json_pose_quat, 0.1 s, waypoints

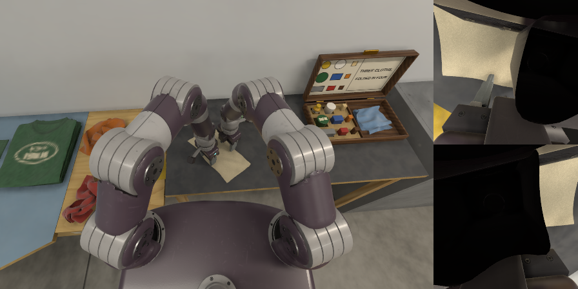R 475 -50 18, -1 0 -100, 75 66 0, 50. L 407 37 18, 3 -3 -100, -75 -67 0, 50. Base. Head 0 60. Camera 10 0 830, 49 0 -87, 0 -100 0
{"right": {"position": [0.475, -0.050, 0.018], "rotation": [0.005, -0.413, -0.911, 0.000], "gripper": 0.050}, "left": {"position": [0.407, 0.037, 0.018], "rotation": [0.007, 0.913, -0.408, 0.018], "gripper": 0.050}, "base": [0.000, 0.000, 0.000], "head": [-0.001, 1.051]}

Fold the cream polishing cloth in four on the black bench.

{"right": {"position": [0.475, -0.051, 0.011], "rotation": [0.005, -0.413, -0.911, -0.001]}, "left": {"position": [0.407, 0.037, 0.011], "rotation": [0.006, 0.913, -0.408, 0.019]}, "head": [-0.005, 1.050]}
